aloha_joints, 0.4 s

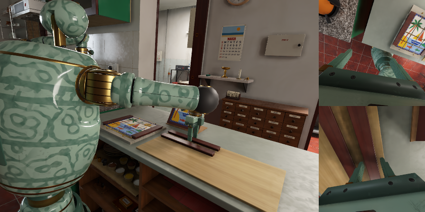R joints 94 57 -93 86 -122 96 -82, 543 -370 31, 0 0 -100, 99 -12 0, 47. L joints 147 64 -108 117 164 -128 98, 400 304 294, 0 0 -100, 0 -100 0, 110. Torso joints 254. Base. Camera -278 -662 413, 82 50 -26, 53 -84 6
[2.567, 1.116, -1.888, 2.038, 2.854, -2.230, 1.716, 1.00, 1.633, 0.994, -1.627, 1.509, -2.137, 1.671, -1.432, 0.43, 0.254, 0.000, 0.000, 0.000]

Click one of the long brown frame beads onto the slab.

[2.567, 1.117, -1.888, 2.038, 2.854, -2.230, 1.715, 1.00, 1.636, 0.989, -1.631, 1.512, -2.146, 1.676, -1.425, 0.19, 0.254, 0.000, 0.000, 0.000]
